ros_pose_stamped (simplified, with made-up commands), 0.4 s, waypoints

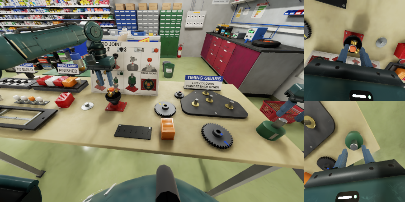R 440 -499 126, 1 0 -100, -38 -92 0, 44. L 526 274 177, -2 1 -100, 0 100 1, 35. Base. Camera 114 9 421, 77 8 -63, 10 -99 0
right_pose: {position: {x: 0.4403, y: -0.4990, z: 0.1260}, orientation: {x: 0.981, y: -0.195, z: 0.007, w: 0.000}}
right_gripper: {position: 0.0436}
left_pose: {position: {x: 0.5256, y: 0.2738, z: 0.1766}, orientation: {x: 0.000, y: -1.000, z: -0.003, w: 0.011}}
left_gripper: {position: 0.0345}
base: {forward: 0.0000, left: 0.0000, turn_left: 0.000}

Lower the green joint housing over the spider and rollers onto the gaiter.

right_pose: {position: {x: 0.4403, y: -0.4978, z: 0.0744}, orientation: {x: 0.982, y: -0.188, z: 0.004, w: 0.001}}
left_pose: {position: {x: 0.5258, y: 0.2737, z: 0.1767}, orientation: {x: 0.001, y: -1.000, z: -0.003, w: 0.011}}
base: {forward: 0.0001, left: 0.0001, turn_left: 0.000}
